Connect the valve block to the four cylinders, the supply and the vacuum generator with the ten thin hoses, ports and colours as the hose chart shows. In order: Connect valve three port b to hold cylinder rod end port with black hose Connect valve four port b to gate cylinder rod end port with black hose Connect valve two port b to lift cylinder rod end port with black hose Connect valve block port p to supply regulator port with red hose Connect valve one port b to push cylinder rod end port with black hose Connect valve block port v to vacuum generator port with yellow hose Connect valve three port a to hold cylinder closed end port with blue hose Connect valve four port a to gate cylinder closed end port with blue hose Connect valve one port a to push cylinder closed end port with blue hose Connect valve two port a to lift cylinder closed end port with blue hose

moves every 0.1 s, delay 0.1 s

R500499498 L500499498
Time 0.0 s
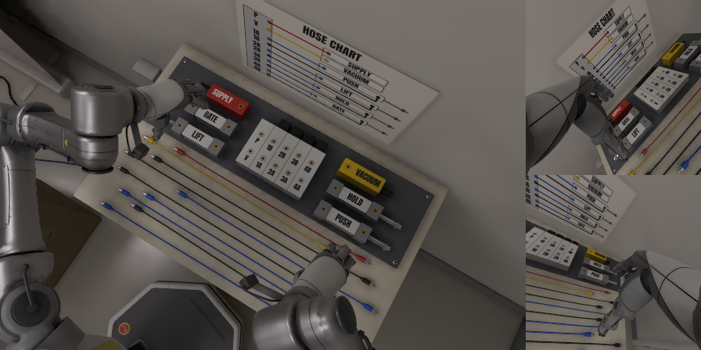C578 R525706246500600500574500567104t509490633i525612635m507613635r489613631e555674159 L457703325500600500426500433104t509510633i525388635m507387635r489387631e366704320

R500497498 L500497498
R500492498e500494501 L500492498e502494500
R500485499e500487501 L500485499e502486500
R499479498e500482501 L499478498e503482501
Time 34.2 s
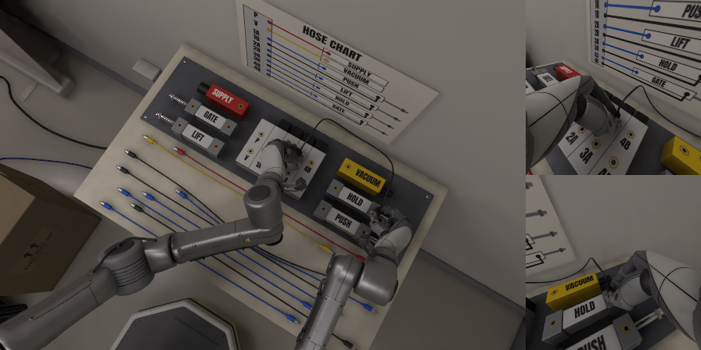C578 R574756283479576561595500532000t517540634i518562635m507549568r489547561e514749174 L523754321561575527541500409000t517461634i518439635m507452568r488453561e423732248

Rt505520492i504479491 Lt502466484
Rt503512496i502487495 Lt501473489i505527487
R498499499t501504499i500495499 L498498499t500491497i502509497
R498500500t500501500i498500500m500500501r500500501 L498500499t500501500i500499500
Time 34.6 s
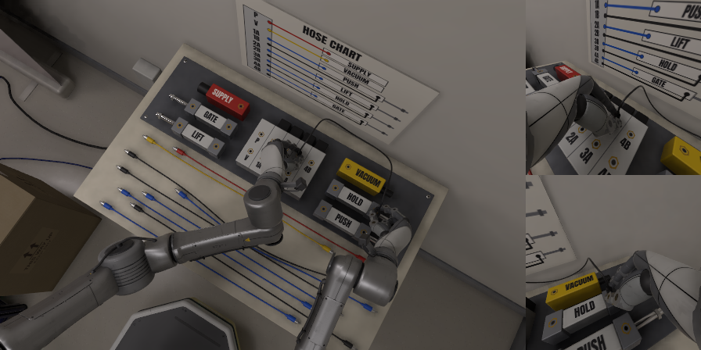C578 R574755283479576562595500532001t517539635i518563636m507549567r489547560e514749174 L523754321561575527541500409001t517462634i518439635m507452568r488453561e423732248

Rt500500499i499500500
Rt500500499i499500499 L499500500
Rt500499500i499500499 Lt500500499i500500499
R500499498t499497500i499502499 L497499499t500502500i500498500
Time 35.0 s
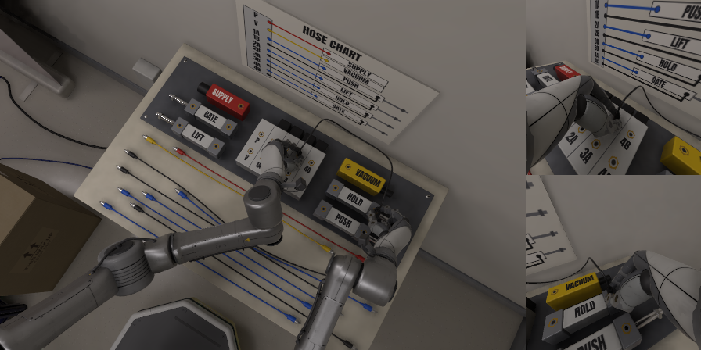C578 R574756283479576562595500532003t516538634i517565636m507549568r489547561e514749174 L523754321561575527541500409003t516464634i517437636m507452568r488453561e423732248

R502491492t499492500i499506499m500499503r500499503 L492491496t499505500i499494500m500501503r500501503
R503481486t499494500i499506500m500498505r500497506 L484482494t499505500i499494500m500503505r500501505
R497475482498499498500t500497500i500503500m500497505r500497507 L471477493500502501500t500503500i499497500m500501507r500501506e474508514
R490474480496497495500i500499501m499500506r500498506 L459476494499504502500r501501506e459505526
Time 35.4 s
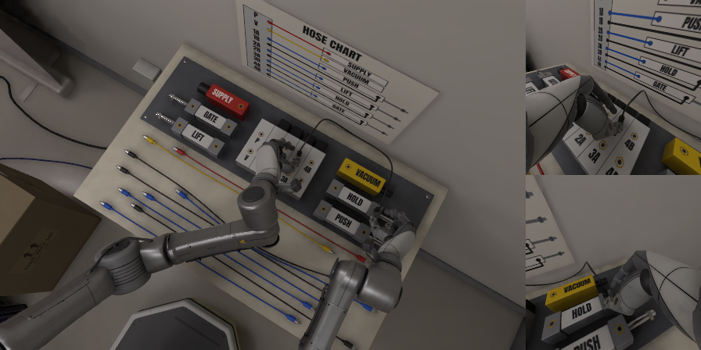C578 R575751279479576561595499532011t515531634i516571635m508547572r489545565e515749172 L519749319561575527540500408010t515468634i517431635m507454572r489454564e421734248

R486475483492495492500m499500505r500499504 L454478497498507503500t500499500m499500503r501501505e456503526
R485478486489494489500i500498500m499501505r500500503 L454481501497509505500m499500502r500502504e460503521
R487481488489493487500 L457485503497511507500m500500502r500501502e464501518
R488484490489493487500m500500502 L461487504498511507500m500500502e467498517
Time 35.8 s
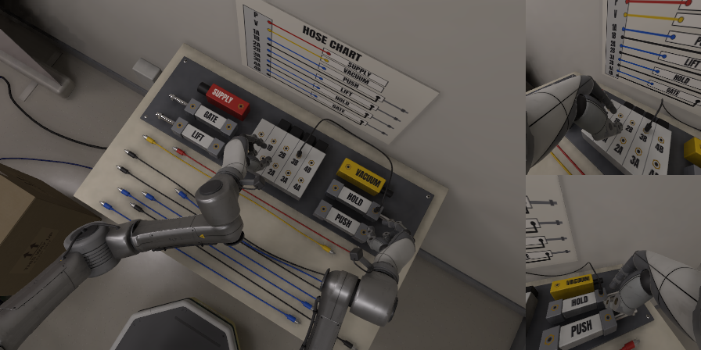C578 R570742271487586550591491540010t515532634i517569636m507546578r489543571e518748169 L500740318559578519530500405009t516468634i517431636m507454576r489456571e402737258

R488487491488494487500m500500502 L464489505498511507500m500500502e468495516
R488489491488494487500 L464490505498511508500m500500502
R489490491489495488500m500501501 L464491505498511508500m500499502
R489492492490495488500 L465493505499511508500
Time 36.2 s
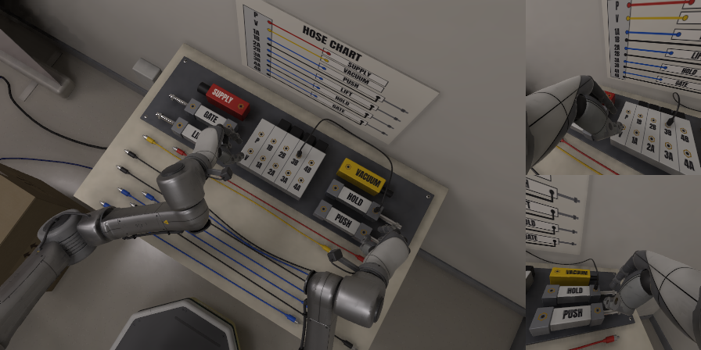C578 R566737266502594534584481550010t515532634i517569635m507546580r489544571e523746167 L484736320552585508514501401009t516468634i516431636m507454579r489457571e387736265

R488493491490495487500 L465493505499511509500
R488495490489495487500 L464494505499512510500e469486514
R487497489488496489500 L461496504500512511500e467484513
R487499488488496490500 L459498503501511513500e467485511
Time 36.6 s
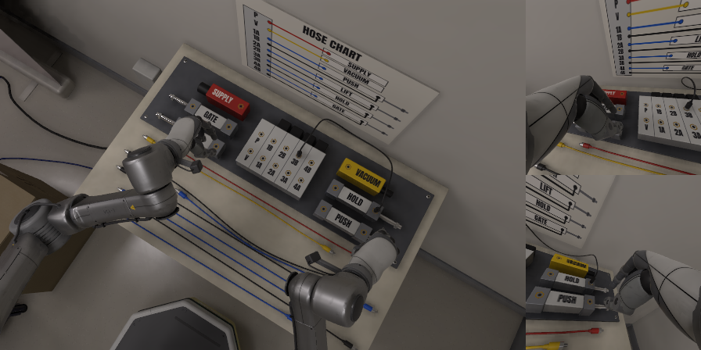C578 R561735261520596517575474560010t515532634i517569635m507547580r489544571e526744166 L465734322538592499494501400009t516468634i517431635m507453580r489457571e370730271

R486501488488496490500e508495497 L459500502501511515500e469485510
R487503488489496491500 L461502501502510515500e471485508
R488505488490496491500 L464504500504510515500
R489508488490497492500 L466506500505509516500
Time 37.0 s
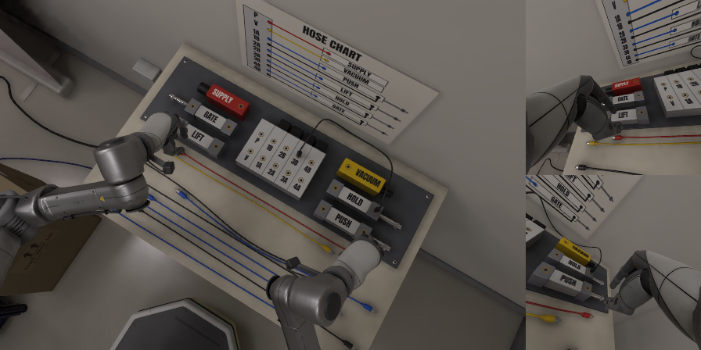C578 R556736256533594504568473568010t515532634i517569635m507547580r489544571e529743164 L449736323519598498480502402009t516468634i517431635m507453580r489457571e359725274

R490508489490497492500 L468507500505508516500
R491510490491497493500 L471509500505508516500
R491512490492497494500 L473511499506507516500
R491513491492497494500 L474512498508506516500
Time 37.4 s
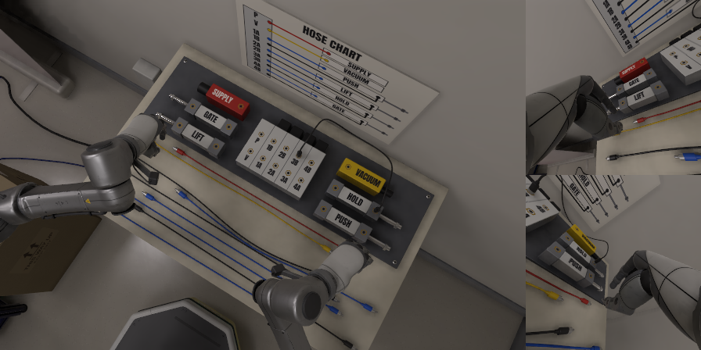C578 R552740251544590493562475575010t515532634i517569635m507547580r489544571e530744162 L435740324495600506467504406009t516468634i517431635m507453580r489457571e348720275

R492514491492497494500 L476514498508506516500
R493515491492497495500 L477515498508506515500
R493517492492498496500 L478516498509505515500
R493517492492498496500 L480518498510504515500
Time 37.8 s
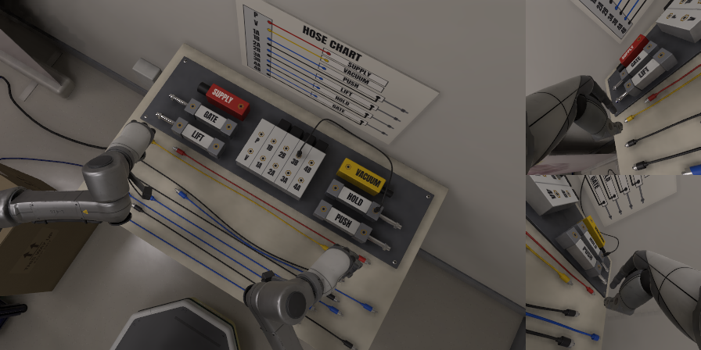C578 R549747247553583484556481581010t515532634i517569635m507547580r489544571e529745158 L422747324471593522456507410009t516468634i517431635m507453580r489457571e340718273

R493518493492497496500 L481519498510504515500
R494519493492497497500e501500496 L482519498510504514500e494500497
R496516494493498498500 L485517498508503512500e496500498
R497512496495498499500 L489513498506502509500
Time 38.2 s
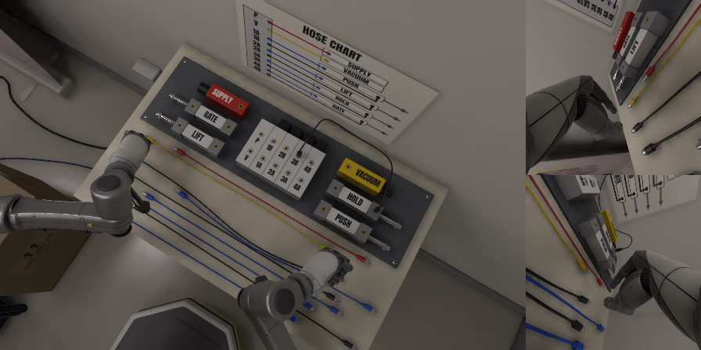C578 R547755244558578476552488585010t515532634i517569635m507547580r489544571e529746156 L413755324454581537449510414009t516468634i517431635m507453580r489457571e336718272

R498507498 L494507498504501505500
hold
R499499498500500500500
hold
